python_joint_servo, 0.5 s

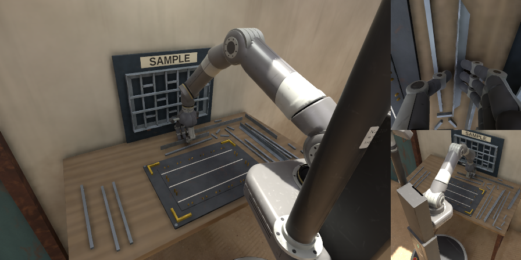R joints -21 59 1 76 -14 48 -8, 688 252 32, 6 2 -100, 94 33 7, 18, tips 0 -22 176, 30 20 178, 0 20 178, -30 20 178. Torso joints 808. Base. Camera -252 412 680, 83 -18 -53, -20 -98 3
arm.servo_j([-0.371, 1.030, 0.020, 1.328, -0.250, 0.833, -0.147])
arm.gripper.move(0.018)
arm.move_thumb(0.000, -0.022, 0.176)
arm.move_index(0.030, 0.020, 0.178)
arm.move_middle(0.000, 0.020, 0.178)
arm.move_ring(-0.030, 0.020, 0.178)
torso.move(0.808)
base.move(0.000, 0.000, 0.000)

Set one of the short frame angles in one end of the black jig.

arm.servo_j([-0.370, 1.033, 0.020, 1.329, -0.249, 0.827, -0.145])
arm.gripper.move(0.008)
arm.move_thumb(0.000, -0.017, 0.176)
arm.move_index(0.030, 0.015, 0.178)
arm.move_middle(0.000, 0.015, 0.178)
arm.move_ring(-0.030, 0.015, 0.178)
